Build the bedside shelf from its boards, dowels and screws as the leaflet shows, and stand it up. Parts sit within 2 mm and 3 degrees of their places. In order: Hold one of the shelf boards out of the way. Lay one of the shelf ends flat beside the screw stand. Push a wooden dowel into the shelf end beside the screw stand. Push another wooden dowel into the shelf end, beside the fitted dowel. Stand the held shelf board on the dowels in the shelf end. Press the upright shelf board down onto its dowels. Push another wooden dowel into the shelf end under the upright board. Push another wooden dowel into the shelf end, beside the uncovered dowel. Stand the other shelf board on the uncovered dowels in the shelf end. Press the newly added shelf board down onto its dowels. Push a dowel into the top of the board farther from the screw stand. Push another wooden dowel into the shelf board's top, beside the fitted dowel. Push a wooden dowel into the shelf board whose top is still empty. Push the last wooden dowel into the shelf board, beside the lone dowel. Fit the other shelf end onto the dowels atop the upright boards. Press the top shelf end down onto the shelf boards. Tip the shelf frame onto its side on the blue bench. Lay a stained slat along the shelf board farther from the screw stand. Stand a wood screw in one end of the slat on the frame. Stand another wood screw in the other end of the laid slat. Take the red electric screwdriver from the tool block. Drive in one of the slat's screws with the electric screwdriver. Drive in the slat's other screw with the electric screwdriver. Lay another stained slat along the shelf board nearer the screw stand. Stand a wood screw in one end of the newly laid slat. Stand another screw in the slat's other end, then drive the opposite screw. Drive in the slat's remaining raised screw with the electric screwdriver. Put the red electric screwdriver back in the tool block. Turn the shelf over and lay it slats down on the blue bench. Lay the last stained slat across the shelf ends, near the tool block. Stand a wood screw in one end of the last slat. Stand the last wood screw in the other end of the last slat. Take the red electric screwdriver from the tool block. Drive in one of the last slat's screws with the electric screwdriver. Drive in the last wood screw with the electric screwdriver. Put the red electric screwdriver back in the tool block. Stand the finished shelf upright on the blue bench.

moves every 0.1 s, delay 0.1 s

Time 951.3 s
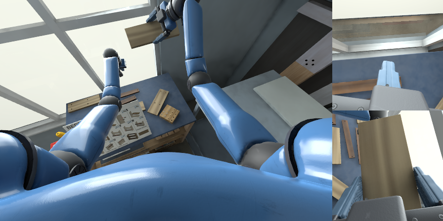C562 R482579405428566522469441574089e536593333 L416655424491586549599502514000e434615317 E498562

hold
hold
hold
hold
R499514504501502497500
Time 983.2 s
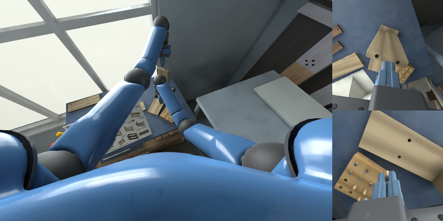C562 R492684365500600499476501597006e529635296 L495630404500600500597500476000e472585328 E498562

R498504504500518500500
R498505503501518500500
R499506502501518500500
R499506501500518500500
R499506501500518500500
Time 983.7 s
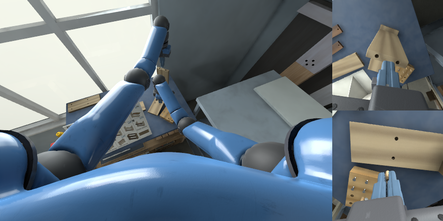C562 R490686368500600500511500599006e528634298 L495630404500600500597500476000e472585329 E498562

R499507500500518500500
R500507500500518500500
R500507500500518500500
R500507500500518500500
R500506500500518500500
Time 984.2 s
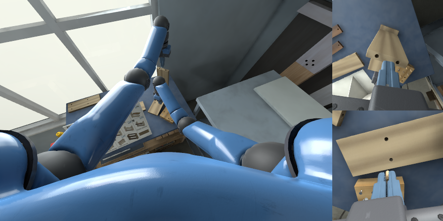C562 R490690368500600500545500589006e528634298 L495630404500600500597500476000e472585329 E498562

R499505501500518500500
R499505502500518500500
R498505503500517500500
R498503504501517500500
R498502504501517500500
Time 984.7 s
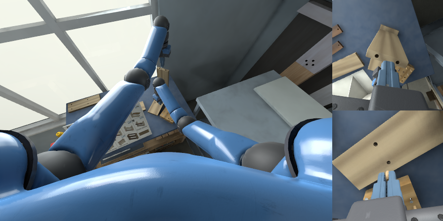C562 R490694369500600499573501568006e527633299 L495630404500600500597500476000e472585329 E498562

R497501504500515500500
R497500504500513500500
R498499504500510500500
R499499502500506500500
hold
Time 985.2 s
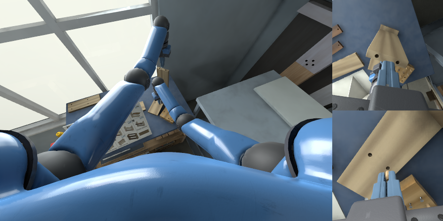C562 R488694371500600500589500546006e526630301 L495630404500600500597500476000e472585329 E498562

R500500500
hold
R500500500
R500505499
R501509499
R501506499
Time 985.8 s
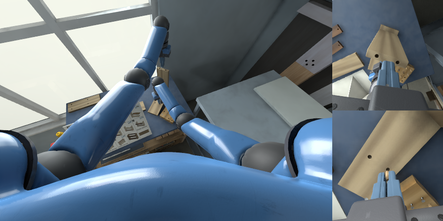C562 R488695372500600500590500544006e526630302 L495630404500600500597500476000e472585329 E498562

hold
R500501500
R500503500
R500503500
R500504499
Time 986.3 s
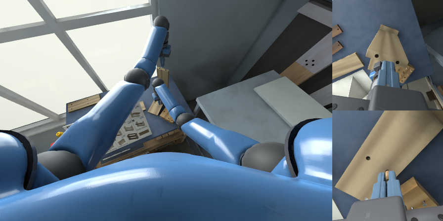C562 R488698372500600500590500544006e526630302 L495630404500600500597500476000e472585329 E498562

R500505500
R500506499
R500505499
hold
hold
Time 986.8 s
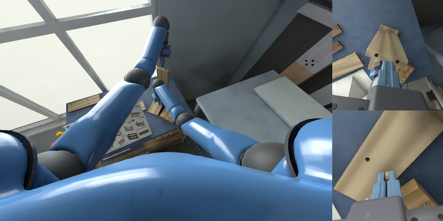C562 R488699372500600500590500544006e526630303 L495629404500600500597500476000e472585329 E498562

R500502499
R500500499500500500515
R500500499500500500510
hold
hold
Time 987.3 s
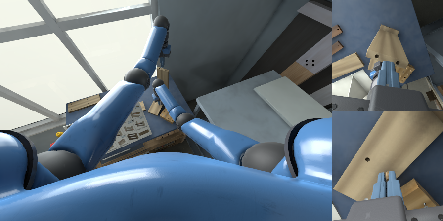C562 R488699372500600500590500544006e526630301 L495630404500600500597500476000e472585328 E498562

hold
R500499500
R500498500
R500493501
R500489501
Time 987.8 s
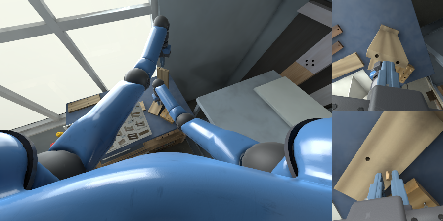C562 R488698371500600500590500544016e526630301 L495630404500600500597500476000e472585329 E498562

R500491500
hold
hold
R500500500500500500484
hold
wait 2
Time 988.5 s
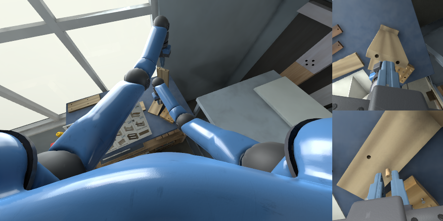C562 R488696372500600500590500544016e526630301 L495630404500600500597500476000e472585329 E498562

hold
hold
R500500500
R500503500
R500507500
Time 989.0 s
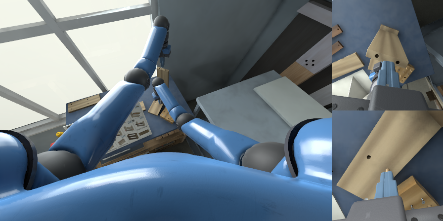C562 R488696372500600500590500544000e526630301 L495630404500600500597500476000e472585329 E498562

R500509500
R500509500
R500514501
R500516501
R500514501
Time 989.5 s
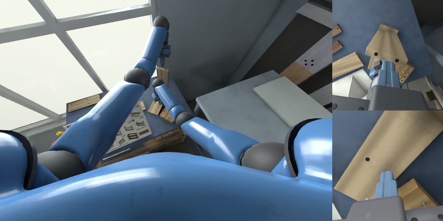C562 R488699373500600501590500544000e525629304 L495629404500600500597500476000e472585330 E498562

R500513501
hold
hold
R500503500
R501492499500499500518
R507482495500497500500
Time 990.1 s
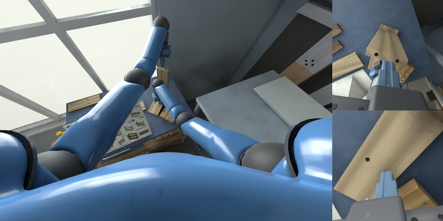C562 R488698372500600500590500544000e526629303 L495630404500600500597500476000e472585329 E498562

R515478488500493500500
R526483478500487500500
R534490472500483500500
R538494470500482500500
R538495471499482500500
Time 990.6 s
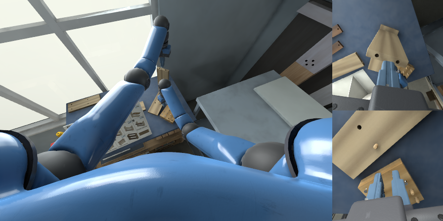C562 R501690363500600501578500563018e533639292 L495629404500600500597500476000e472585329 E498562

R535496473499483500500
R532496475499484499500
R528496477499486499500
R522497482500488500500
R513499490500493500500
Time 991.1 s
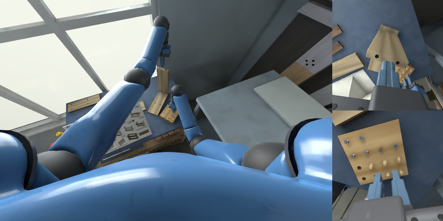C562 R518688349499600500556500583018e544648276 L495630404500600500597500476000e472585328 E498562

hold
hold
R500500500
R500501499
R500508499500500499500
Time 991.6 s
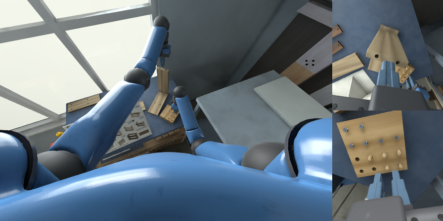C562 R521688347500600500553500585018e546649274 L495630404500600500597500476000e472585328 E498562

R500515499
R500517499
R500516499
R499513500
R499510500
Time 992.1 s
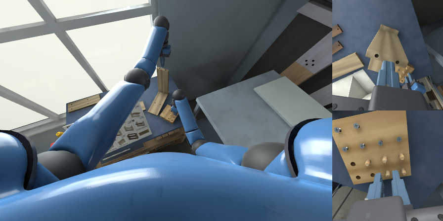C562 R520696347500600500553500585018e546649272 L495630404500600500597500476000e472585329 E498562

R500505500
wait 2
R500499500500500500482
hold
R500500500
hold
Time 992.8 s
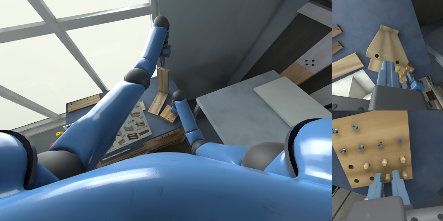C562 R520697347500600500553500585018e546649272 L495630404500600500597500476000e472585329 E498562

hold
hold
R500498499
R500490499
R500482500
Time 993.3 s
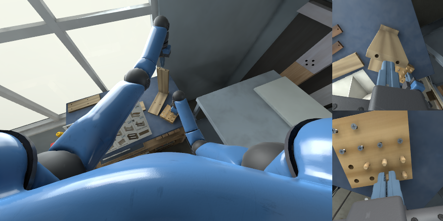C562 R520697347500600500553500585006e546649272 L495630404500600500597500476000e472585329 E498562

R500478500
R500479500
R500487500
hold
hold
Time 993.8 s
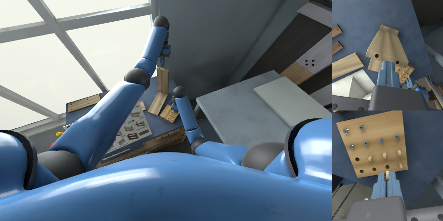C562 R520688347500600500553500585006e546649274 L495630404500600500597500476000e472585329 E498562

hold
R509499504500507500500
R518498508501513500500
R521499510501515500500
R520499510501514500500
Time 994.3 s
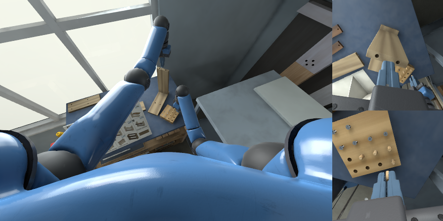C562 R526687349500600500563499578006e547649275 L495630404500600500597500476000e472585329 E498562

R512499506501508500500
R504499501
hold
hold
B500500501
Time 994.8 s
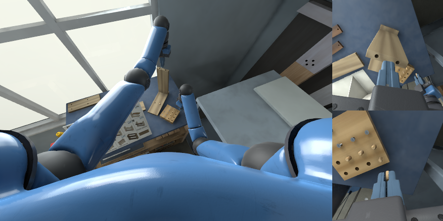C562 R530687351500600501571499571006e548649275 L495630404500600500597500476000e472585329 E498562

R500500500 B502501510
B504501525
B506501540
B508501552
B509502561
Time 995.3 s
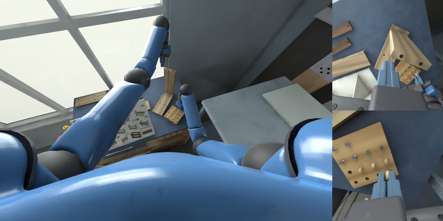C562 R530687352500600501571499571006e548649274 L495629404500600500597500476000e474585329 E498562

B509503564
B509503561
R500499499500501500500 B508502554
B506501543
B504500527
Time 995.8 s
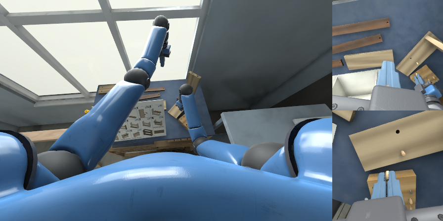C562 R530687351501600501571499570006e550649274 L495630404500600500597500476000e475585328 E498562

hold
hold
hold
hold
hold
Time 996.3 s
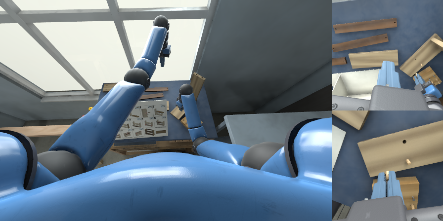C562 R530687352500600501571499570006e547649276 L495630404500600500597500476000e472585329 E498562

hold
hold
hold
hold
R501501504500505500500
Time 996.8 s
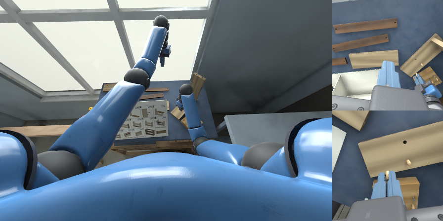C562 R530687351500600501571499570006e548649275 L495630404500600500597500476000e472585328 E498562

R500503508500511500500
R500505511500514500500
R500506513500515500500
R501506514500516500500
R501506514500517500500
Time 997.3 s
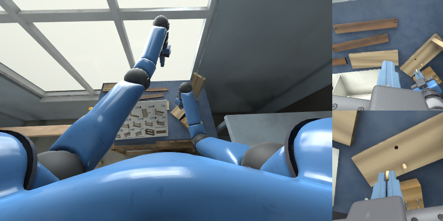C562 R530690357501600500585499552006e547647279 L495630404500600500597500476000e472585328 E498562

R501505513500517501500
R501505513500516501500
R501505513500515500500
R500505512500515500500
R500504510500513500500
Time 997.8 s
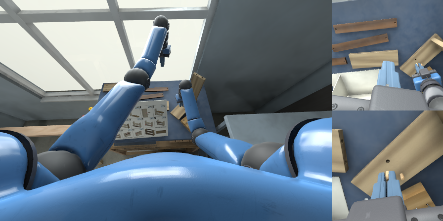C562 R531693365500600500597500523006e547644286 L495630404500600500597500476000e472585329 E498562

R500503507500510500500
R500501504
R500500501
R500500500500501500500
hold
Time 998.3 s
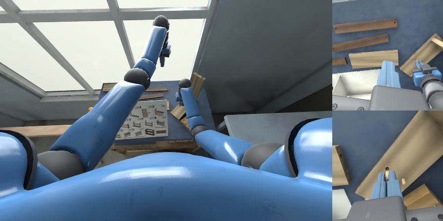C562 R531694367500600500599500511006e546643289 L495630404500600500597500476000e472585329 E498562

hold
R500505499
R500509499
R500506499
hold
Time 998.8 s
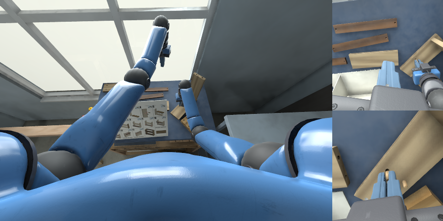C562 R531697367500600500599500510006e546643289 L495630404500600500597500476000e472585329 E498562

R500501500
R500503500
R500503500
R500504500
R500505500
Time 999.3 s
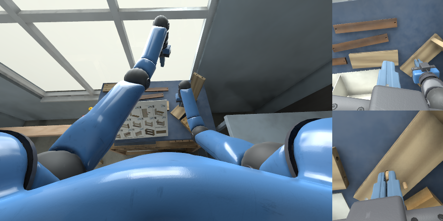C562 R531698367500600500599500510006e546643289 L495630404500600500597500476000e472585329 E498562

R500506499
hold
hold
hold
R500502499
R500500499500500500515
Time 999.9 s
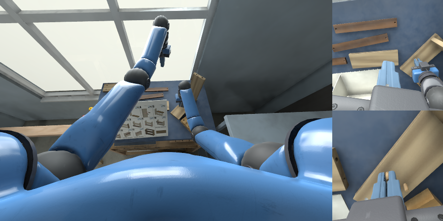C562 R531699368500600500599500510006e546643290 L495630404500600500597500476000e472585329 E498562

R500500499500500500510
hold
hold
R500498500
R500493500
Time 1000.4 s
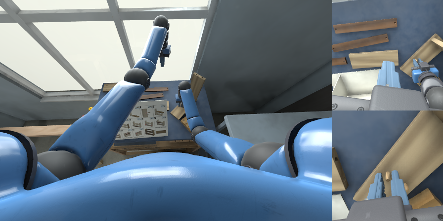C562 R531699367500600500599500510016e546643289 L495630404500600500597500476000e472585329 E498562

R500488500
R500491500
hold
hold
R500500500500500500484
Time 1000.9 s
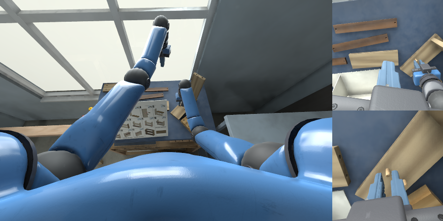C562 R531695367500600500599500510016e546643289 L495630404500600500597500476000e472585329 E498562

hold
hold
hold
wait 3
R500503499
R500507500
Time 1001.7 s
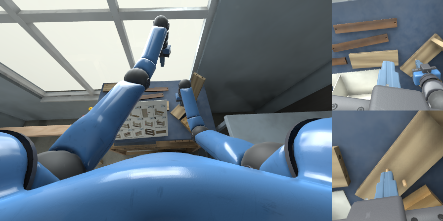C562 R531695367500600500599500510000e546643289 L495630404500600500597500476000e472585329 E498562

R500509500
R500509501
R501514501
R501515501
R501514501
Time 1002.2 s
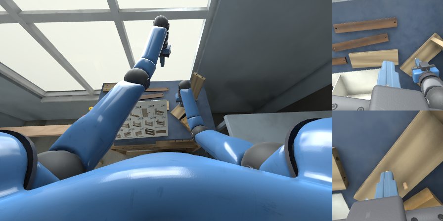C562 R531699369500600501599500510000e546643291 L495629404500600500597500476000e472585330 E498562

hold
hold
R500502500
R499492500499499500540
R493483503500496501540
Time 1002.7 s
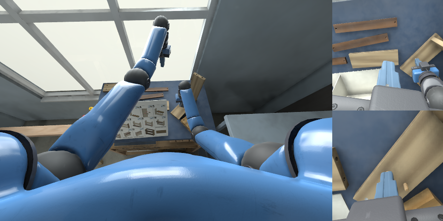C562 R531698368500600500599500510000e546643290 L495630404500600500597500476000e472585329 E498562

R486478505501492503540
R477485505500488505540
R470493507500485506540
R468498509501483507540
R468499509501483507540
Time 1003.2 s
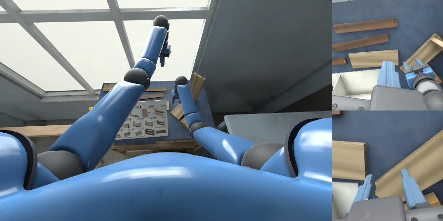C562 R519691371492600500595508531055e544640294 L495629404500600500597500476000e472585329 E498562

R469499507501483508532
R470499506502483508500
R472499504502484508500
R473498503502484509500
R474499502503484510500
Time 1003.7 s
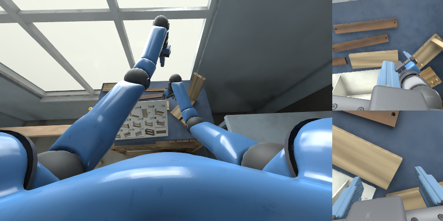C562 R502691374478597497578519560094e539636299 L495630404500600500597500476000e472585328 E498562

R476500502504485510500
R478501501504485510500
R479500500504485511500
R480500499505486511500
R481501499506486511500
